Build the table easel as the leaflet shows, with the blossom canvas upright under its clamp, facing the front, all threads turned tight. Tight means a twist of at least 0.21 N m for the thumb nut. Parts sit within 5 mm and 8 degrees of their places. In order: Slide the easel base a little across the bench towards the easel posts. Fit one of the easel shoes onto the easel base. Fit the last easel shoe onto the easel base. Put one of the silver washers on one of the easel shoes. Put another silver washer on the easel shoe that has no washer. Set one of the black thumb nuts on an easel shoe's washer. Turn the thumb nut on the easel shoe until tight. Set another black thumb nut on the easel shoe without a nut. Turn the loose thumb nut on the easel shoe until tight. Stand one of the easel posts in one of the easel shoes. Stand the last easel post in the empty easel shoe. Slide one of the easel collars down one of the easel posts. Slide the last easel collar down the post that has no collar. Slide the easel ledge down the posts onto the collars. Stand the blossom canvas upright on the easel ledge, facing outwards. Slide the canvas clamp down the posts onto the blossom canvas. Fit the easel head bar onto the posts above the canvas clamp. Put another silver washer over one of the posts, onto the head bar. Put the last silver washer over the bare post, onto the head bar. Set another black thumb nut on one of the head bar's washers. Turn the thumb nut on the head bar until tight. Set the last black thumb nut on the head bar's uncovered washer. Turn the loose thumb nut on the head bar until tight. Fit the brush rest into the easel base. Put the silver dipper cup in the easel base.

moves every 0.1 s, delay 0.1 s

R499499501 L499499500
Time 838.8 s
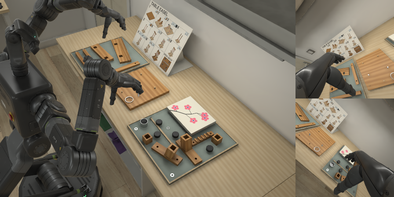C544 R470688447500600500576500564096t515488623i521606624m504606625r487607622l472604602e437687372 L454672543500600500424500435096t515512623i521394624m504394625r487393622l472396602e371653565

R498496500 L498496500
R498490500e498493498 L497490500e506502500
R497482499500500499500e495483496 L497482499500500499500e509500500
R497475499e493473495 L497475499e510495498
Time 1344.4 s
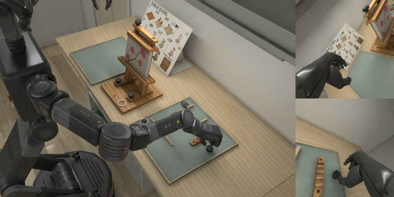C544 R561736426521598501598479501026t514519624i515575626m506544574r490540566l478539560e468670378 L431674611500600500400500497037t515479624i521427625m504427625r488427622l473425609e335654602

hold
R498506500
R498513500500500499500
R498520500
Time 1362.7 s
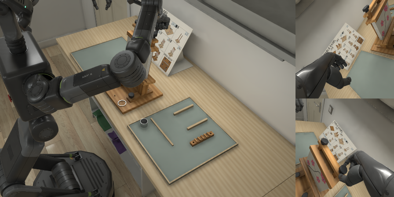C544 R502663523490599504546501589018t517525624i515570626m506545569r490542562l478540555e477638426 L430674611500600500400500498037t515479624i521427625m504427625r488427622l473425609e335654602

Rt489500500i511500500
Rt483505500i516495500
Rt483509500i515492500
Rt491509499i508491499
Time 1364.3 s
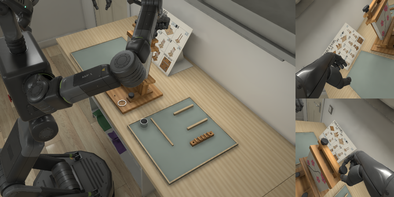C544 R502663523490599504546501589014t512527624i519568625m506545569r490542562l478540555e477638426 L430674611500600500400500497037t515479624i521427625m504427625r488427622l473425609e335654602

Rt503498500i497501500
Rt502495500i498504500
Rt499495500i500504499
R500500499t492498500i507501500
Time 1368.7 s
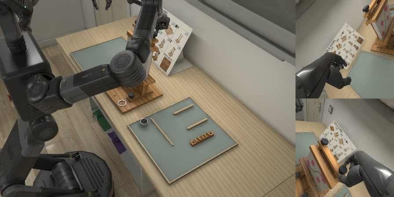C544 R501663523490599504546501589021t517523624i515572625m506545569r490542562l478540555e477638427 L430674611500600500400500498037t515479624i521427625m504427625r488427622l473425609e335654602

R500500498t483508500i517492500
Rt490509500i510491499
Rt499509500i501491499
Rt506510499i495490498
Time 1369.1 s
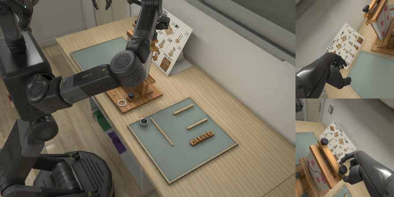C544 R502663523490599504546501589011t498529624i534565625m506545569r490542562l478540555e477638426 L430674611500600500400500497037t515479624i521427625m504427625r488427622l473425609e335654602

Rt508510499i493490498
Rt508506500i494493498
Rt509505500
Rt510505499i494494497
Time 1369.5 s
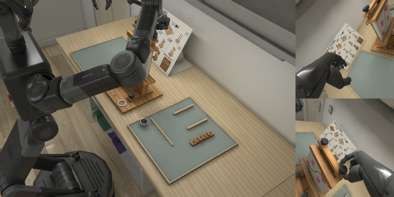C544 R502663523490599504546501589005t500534624i531561625m506545569r490542562l478540555e477638426 L430674611500600500400500497037t515479624i521427625m504427625r488427622l473425609e335654602

Rt511505498i492494497
Rt512505498i491494497
Rt513506498i492493498
Rt513508498i493492498
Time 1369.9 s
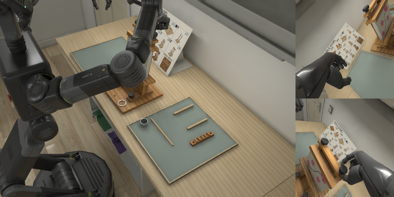C544 R502663523490599504546501589011t505529624i525566625m506545569r490542562l478540555e477638426 L430674611500600500400500497037t515479624i521427625m504427625r488427622l473425609e335654602

Rt511509497i494491497
Ri496490497
Rt503499500i497501500
Rt502496500i499504500
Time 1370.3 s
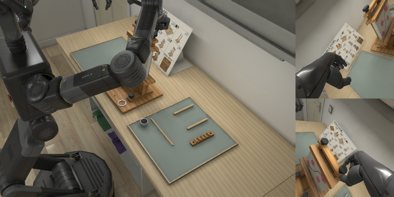C544 R502663523490599504546501589015t516526624i515568625m506545569r490542562l478540555e477638426 L430674611500600500400500498037t515479624i521427625m504427625r488427622l473425609e335654602

Rt501496500
Rt494498500i506502500
Rt486502500i513498500
Rt482507500i517494500
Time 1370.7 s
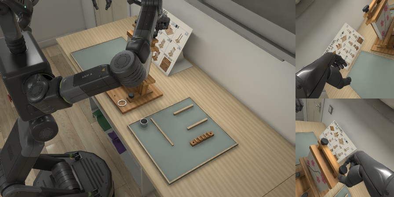C544 R502663523490599504546501589021t516523624i516572626m506545569r490542562l478540555e477638426 L430674611500600500400500498037t515479624i521427625m504427625r488427622l473425609e335654602

Rt486509500i513492499
Rt495509500i505492499
Rt504510499i497490498
Rt508510499i493489498
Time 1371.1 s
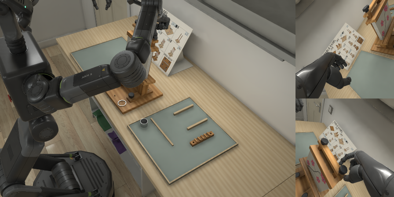C544 R502663523490599504546501589009t497531624i534564625m506545569r490542562l478540555e477638426 L430674611500600500400500497037t515479624i521427625m504427625r488427622l473425609e335654602

Rt509506500i494492499
Rt509505500i495493498
Rt510505499i494494497
Rt510505499i493494497
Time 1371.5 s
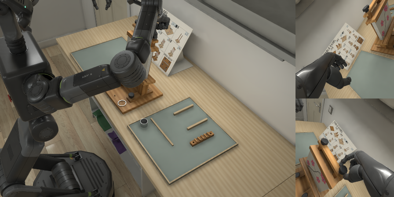C544 R502663523490599504546501589006t501533624i531562626m506545569r490542562l478540555e477638426 L430674611500600500400500497037t515479624i521427625m504427625r488427622l473425609e335654602

Rt512505498i492494497
Rt513506498i492493497
Rt513507497i492492497
Rt512509497i493491497
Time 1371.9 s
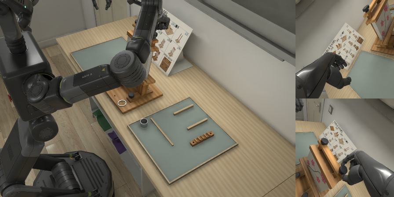C544 R502663523490599504546501589012t507528624i523566626m506545569r490542562l478540555e477638426 L430674611500600500400500497037t515479624i521427625m504427625r488427622l473425609e335654602

hold
Rt505500500i497500500
Rt502497500i498503500
Rt502496500i499504500
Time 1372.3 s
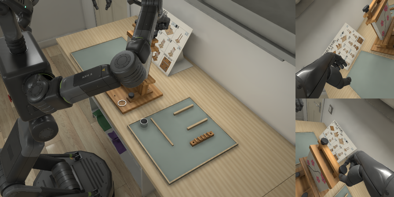C544 R502663523490599504546501589016t516526624i515568625m506545569r490542562l478540555e477638426 L430674611500600500400500498037t515479624i521427625m504427625r488427622l473425609e335654602

Rt497497500i503503500
Rt489500500i510500500
Rt483505500i516495500
Rt484508500i516492500
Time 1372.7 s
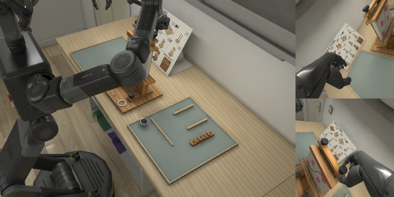C544 R502663523490599504546501589021t513522624i519572626m506545569r490542562l478540555e477638426 L430674611500600500400500497037t515479624i521427625m504427625r488427622l473425609e335654602

Rt491509500i508492500
Rt500510500i500491499
Rt507511499i494490498
Rt508510499i494490497
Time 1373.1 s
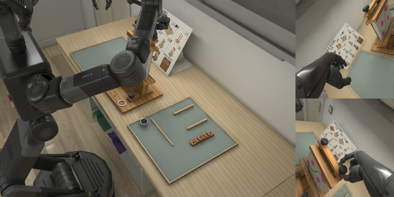C544 R502663523490599504546501589007t498532624i533562625m506545569r490542562l478540555e477638426 L430674611500600500400500497037t515479624i521427625m504427625r488427622l473425609e335654602

Rt509505500i495493498
Rt509504500i494493498
Rt510504499i493494497
Rt511505498i492494497
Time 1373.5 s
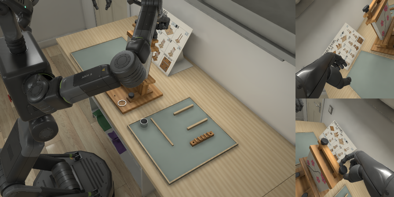C544 R502663523490599504546501589006t501533624i530562626m506545569r490542562l478540555e477638426 L430674611500600500400500497037t515479624i521427625m504427625r488427622l473425609e335654602

Rt513506498i492494497
Rt513507498i492493497
Rt513508497i493492497
Rt511509497i494490497
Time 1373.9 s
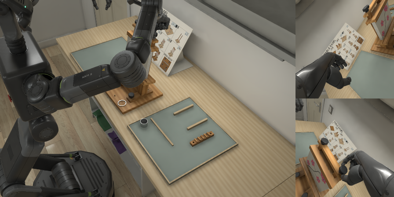C544 R502663523490599504546501589013t508528624i522567626m506545569r490542562l478540555e477638426 L430674611500600500400500497037t515479624i521427625m504427625r488427622l473425609e335654602

hold
Rt503498500i497502500
Rt502495500i499504500
Rt499496500i501504500
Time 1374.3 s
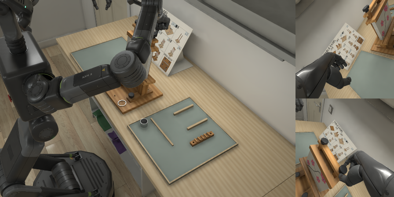C544 R502664523490599504546501589016t517526624i515568625m506545569r490542562l478540555e477638426 L430674611500600500400500498037t515479624i521427625m504427625r488427622l473425609e335654602

Rt492498500i507502500
Rt485503500i515497500
Rt482507500i517493500
Rt488509500i512491500
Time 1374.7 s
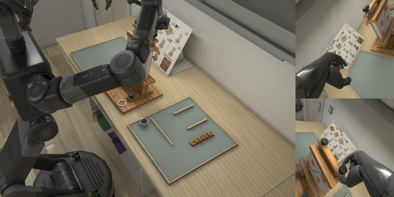C544 R502663523490599504546501589021t509523624i523572626m506545569r490542562l478540555e477638426 L430674611500600500400500497037t515479624i521427625m504427625r488427622l473425609e335654602

Rt497509500i503491499
Rt505511499i496490498
Rt508511499i493490497
Rt508506500i494493498
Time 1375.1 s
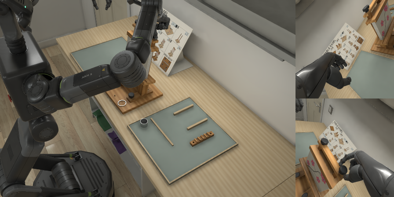C544 R502663523490599504546501589005t499533624i533561625m506545569r490542562l478540555e477638426 L430674611500600500400500497037t515479624i521427625m504427625r488427622l473425609e335654602

Rt509505500
Rt510504499i494494498
Rt511504499i493494498
Rt512505498i491494497
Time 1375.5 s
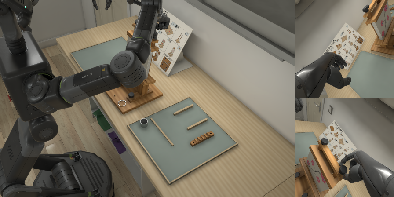C544 R502663523490599504546501589007t501532624i530562625m506545569r490542562l478540555e477638426 L430674611500600500400500497037t515479624i521427625m504427625r488427622l473425609e335654602

Rt513506498i492493497
Rt512508498i492492497
Rt512509497i494491497
hold
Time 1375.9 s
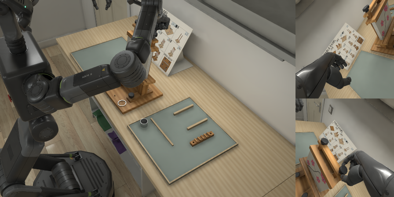C544 R502663523490599504546501589014t510527624i520567626m506545569r490542562l478540555e477638426 L430674611500600500400500497037t515479624i521427625m504427625r488427622l473425609e335654602

Rt505499500i497501500
Rt502496500i498504500
Rt501496500i499504500
Rt495497500i504502500
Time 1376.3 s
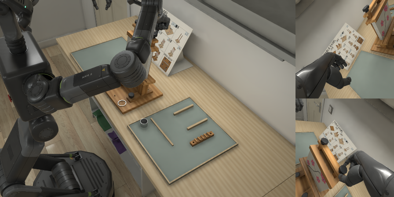C544 R502663523490599504546501589018t517525624i515570626m506545569r490542562l478540555e477638426 L430674611500600500400500498037t515479624i521427625m504427625r488427622l473425609e335654602

Rt488501500i512499500
Rt483506500i517494500
Rt485509500i515492500
Rt493509500i507492499
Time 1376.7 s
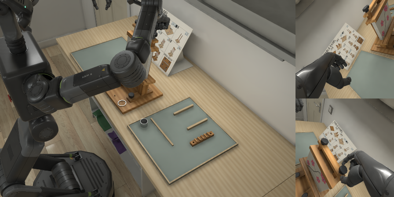C544 R502663523490599504546501589019t506524624i527570626m506545569r490542562l478540555e477638426 L430674611500600500400500497037t515479624i521427625m504427625r488427622l473425609e335654602

Rt502510499i498491498
Rt507511499i493489498
Rt509507500
Rt509505500i495493498
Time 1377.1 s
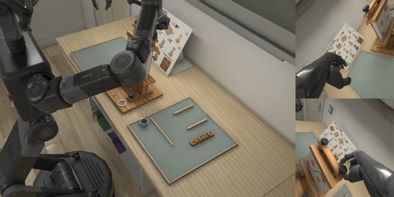C544 R502663523490599504546501589004t500534624i532561625m506545569r490542562l478540555e477638426 L430674611500600500400500497037t515479624i521427625m504427625r488427622l473425609e335654602

Ri494494497
Rt510505499i493494497
Rt512505498i492494497
Rt513506498i492494498
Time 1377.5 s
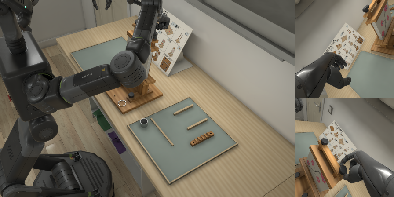C544 R502663523490599504546501589008t502532624i529563625m506545569r490542562l478540555e477638426 L430674611500600500400500497037t515479624i521427625m504427625r488427622l473425609e335654602

Rt513507497i492493497
Rt512508497i493491497
Rt510510497i494490497
Rt506500500i496500500
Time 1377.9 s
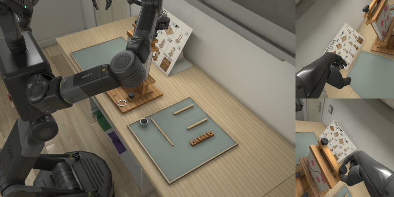C544 R502663523490599504546501589015t512527624i519568625m506545569r490542562l478540555e477638426 L430674611500600500400500497037t515479624i521427625m504427625r488427622l473425609e335654602

Rt503498500i498503500
Rt502496500i499504500
Rt498497500i502503500
Rt491499500i509500500
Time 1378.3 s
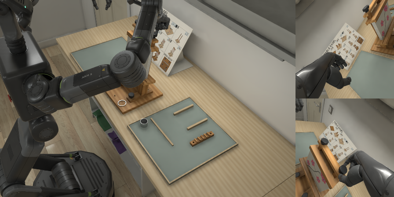C544 R502663523490599504546501589019t517524624i515571625m506545569r490542562l478540555e477638426 L430674611500600500400500498037t515479624i521427625m504427625r488427622l473425609e335654602

Rt484504500i516496500
Rt482508500i516492500
Rt489509500i509492499
Rt499509500i501491499
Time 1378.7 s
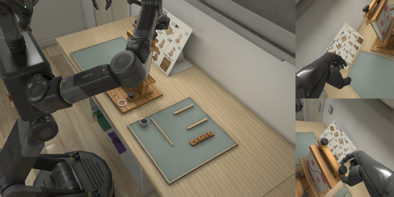C544 R502663523490599504546501589016t502526624i530568626m506545569r490542562l478540555e477638426 L430674611500600500400500497037t515479624i521427625m504427625r488427622l473425609e335654602

Rt506510499i495490498
Rt509510499i494490498
Rt509506500i495493498
Rt509505500i494493498
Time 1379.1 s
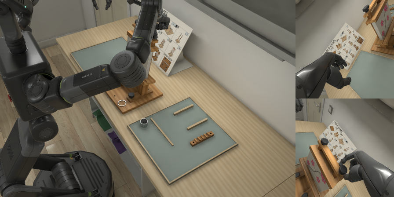C544 R502663523490599504546501589004t500534624i531561625m506545569r490542562l478540555e477638426 L430674611500600500400500497037t515479624i521427625m504427625r488427622l473425609e335654602

Rt510504499i493494497
R499500498t511504498i492494497
Rt512505498i492494497
Rt513506498i492493497
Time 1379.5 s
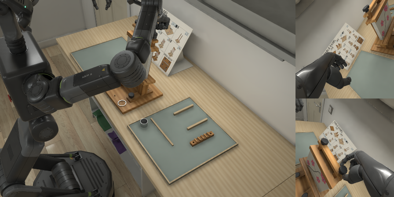C544 R501663523490599504546501589009t503531624i527564625m506545569r490542562l478540555e477638426 L430674611500600500400500497037t515479624i521427625m504427625r488427622l473425609e335654602

Rt513508498i493492497
Rt511509498i494490498
R500499499t509510498
Rt504498500i497500500
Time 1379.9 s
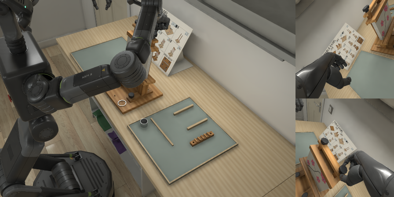C544 R501664523490599504546501589014t512527624i518568625m506545569r490542562l478540555e477638426 L430674611500600500400500497037t515479624i521427625m504427625r488427622l473425609e335654602

Rt502495499i499503499
Rt500495499i500504499
Rt494498500i506502500
Rt486502500i513498500
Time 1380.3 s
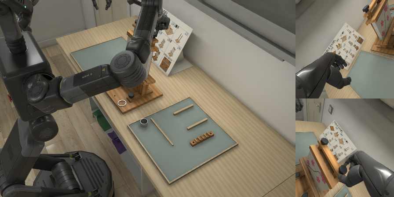C544 R502664523490599504546501589020t517523624i515571625m506545569r490542562l478540555e477638427 L430674611500600500400500497037t515479624i521427625m504427625r488427622l473425609e335654602

Rt482507500i517493500
Rt486509500i513491500
Rt495509500i505492499
Rt504510500i497491499
